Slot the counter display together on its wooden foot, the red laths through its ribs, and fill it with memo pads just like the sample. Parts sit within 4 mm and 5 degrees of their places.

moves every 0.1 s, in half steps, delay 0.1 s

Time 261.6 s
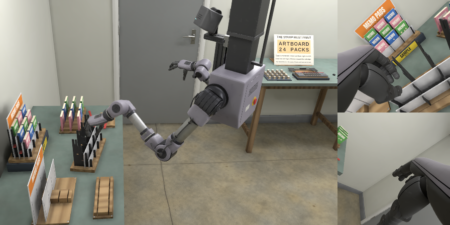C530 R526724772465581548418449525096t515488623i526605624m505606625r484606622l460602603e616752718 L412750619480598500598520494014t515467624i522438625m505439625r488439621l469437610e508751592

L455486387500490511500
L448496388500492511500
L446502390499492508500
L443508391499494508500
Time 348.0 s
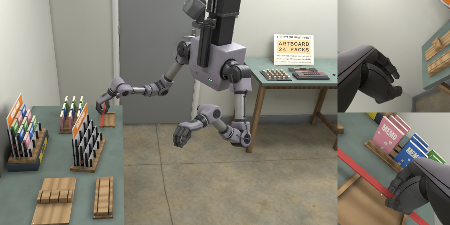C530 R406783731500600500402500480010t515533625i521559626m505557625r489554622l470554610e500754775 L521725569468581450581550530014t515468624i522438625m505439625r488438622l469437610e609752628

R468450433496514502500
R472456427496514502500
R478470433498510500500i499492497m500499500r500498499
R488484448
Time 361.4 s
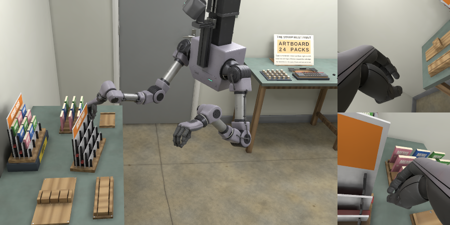C530 R398765682498597474409509541001t515538625i522562627m505547621r489548619l471551609e491739721 L521725569468581450581550529014t515468624i522438625m505439625r488438622l469437610e609752628

Rt500459498m500499462r500493455l502485459
Rt502472496i503524495r499504465l500498460
Rt501483496
Rm500502497
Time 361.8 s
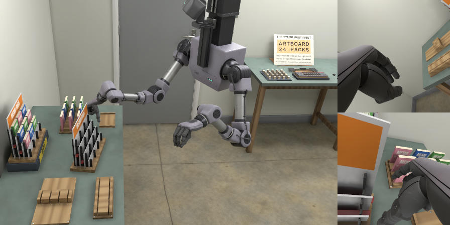C530 R398765682498597474409509541063t515494625i525601626m505541578r489538569l474535563e491739721 L521725569468581450581550529014t515468624i522438625m505439625r488438622l469437610e609752628

Rt500496499m500502497
hold
hold
hold
R494494508502490500500t500503501i499492501
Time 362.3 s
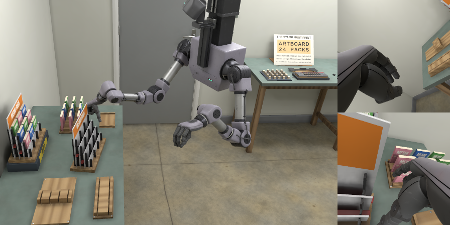C530 R398765682498597474409509541071t515488623i526605624m505544575r489540566l473537560e491739721 L521725569468581450581550529014t515468624i522438625m505439625r488438622l469437610e609752628

R489488520506480502500t500504501i499491501
R479480537512464502500t500505501
R473474549518452503500t500504501
R472468557520446505500t500504500i500499500
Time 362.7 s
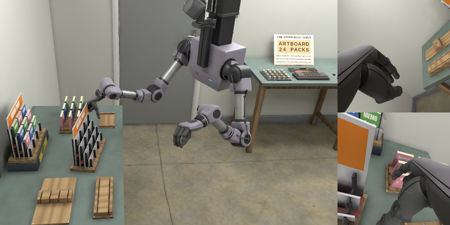C530 R395762688502598481403506523062t515493624i525596625m505544575r489540566l473537560e489739724 L521725569468581450581550529014t515468624i522438625m505439625r488438622l469437610e609752628

R474470561520442507500t500505501i500495501m500500499r500500499l500500499
R476472565520442509500t500501500i500500501l500500499
R476476567522444509500i500501500l500501500
R478480569520444511500t500501500l500500501
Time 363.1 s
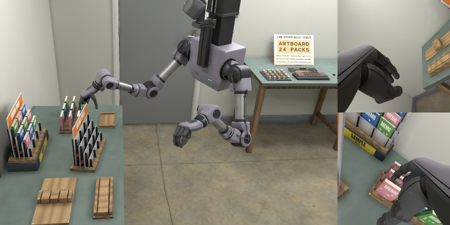C530 R389756702500600497402500481058t515496625i525594626m505544574r489540566l473537559e482739736 L521725569468581450581551529014t515468624i522438625m505439625r488438622l469437610e609752628

R480482571520444513500r500500501
R482486571518446515500t500501500
R480490573519444517500
R480494571517446520500
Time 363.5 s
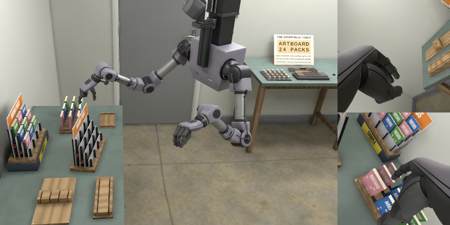C530 R384752718488599511419496442057t515497625i525595626m505544574r489540566l473538560e477739753 L521725569468581450581551529014t515468624i522438625m505439625r488438622l469437610e609752628

R480500573515446522500
R480508571513446524500
R478514571511446526500
R474522569509446528500
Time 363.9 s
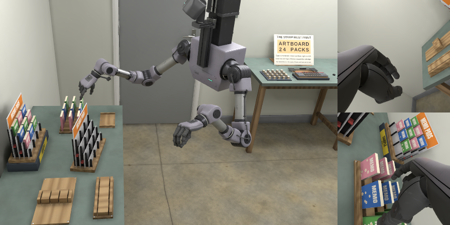C530 R379753733466593513450494414057t515497625i525595626m505544574r489540566l473537560e476736774 L521725569468581450581551529014t515468624i522438625m505439625r488438622l469437610e609752628

R472528567507446530500
R470536561505448530500
R470542555503452530500
R475534541499464524500
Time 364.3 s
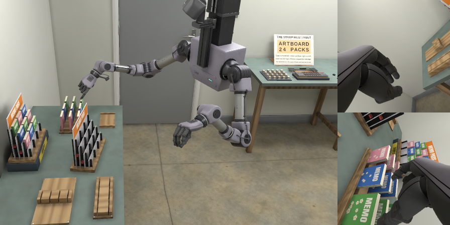C530 R372759746444583499489492401058t515497625i525595626m505544574r489540566l473537560e476729792 L521725569468581450581551529014t515468624i522438625m505439625r488438622l469437610e609752628

R483522525498476516500
R490512510498488508500
R496504502500496502500
hold
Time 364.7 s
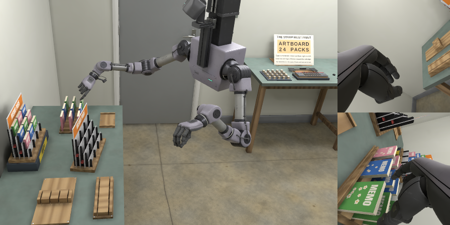C530 R368763751436576489505491401058t515497625i525595626m505544574r489540566l473537560e475726794 L521725569468580450581551529014t515468624i522438625m505439625r488438622l469437610e609752628

hold
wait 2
R502516502
R502530502
R502530502
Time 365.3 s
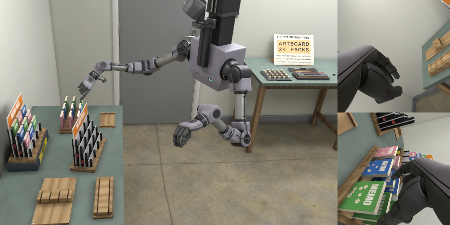C530 R368764751437577490506491401058t515497625i525595626m505544574r489540566l473537560e475726794 L521725569468580450581551529014t515468624i522438625m505439625r488438622l469437610e609752628

R500522500
hold
hold
R500500502
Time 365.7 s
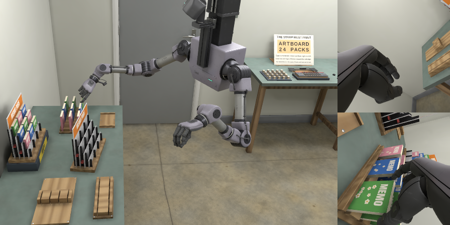C530 R368769751437577490506491401058t515497625i525595626m505544574r489540566l473537560e475727792 L521725569468580450581550529014t515468624i522438625m505439625r488438622l469437610e609752628

Rt500502500i500496500
Rt500504500i500494500
hold
Rt500503499i500494500
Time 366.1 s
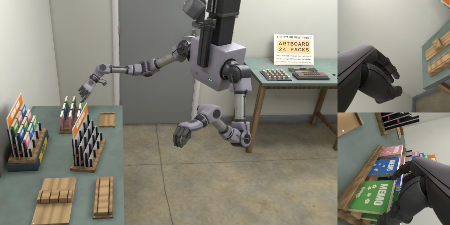C530 R368769751437577490506491401054t515499625i525592626m505544574r489540566l473537560e475727792 L521725569468581450581550529014t515468624i522438625m505439625r488438622l469437610e609752628

Rt500503499i500494500
Rt500504500i500494500
Ri500497500r500500499l500500499
Rt500508501i500493500m500500498r500500497l500500498
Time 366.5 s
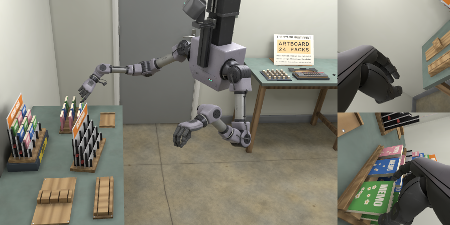C530 R369769751437577490506491401049t515502624i524587625m505544574r489540566l473537560e475727792 L521725569468581450581550529014t515468624i522438625m505439625r488438622l469437610e609752628

Rm500500497l500500497
Rt500509500i499492500m500500497r500500497
Rm500500497r500500497l500500498
Rm500500497r500500497l500500498
Rm500500497r500500497l500500498
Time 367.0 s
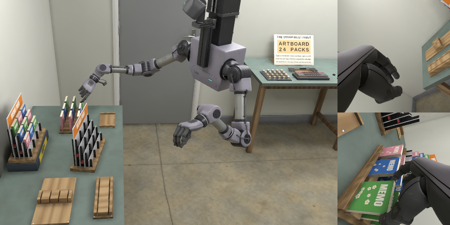C530 R369769751437577490506491401047t515503624i524587625m505544570r489540562l473538556e475727792 L521725569468581450581550529014t515468624i522438625m505439625r488438622l469437610e609752628

R500496500
R500490500t501508501m500500497r500501498l500501498
R500480500
R500470500
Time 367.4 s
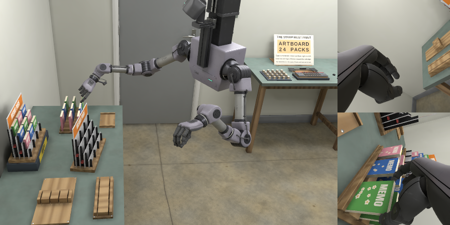C530 R369768751437577490506491401048t515503624i524587625m505544566r489541559l473538554e475727793 L521725569468581450581550529014t515468624i522438625m505439625r488438622l469437610e609752628

R498462500m500501499r500501499l500501499
R498460500
R500470500
R500486500
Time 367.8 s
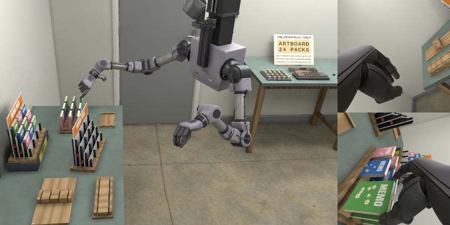C530 R368760751437577490505491401048t515503625i524587625m505545565r488542558l472539553e474725795 L521725569468580450581551529014t515468624i522438625m505439625r488438622l469437610e609752628

hold
hold
hold
R516496500500502500500
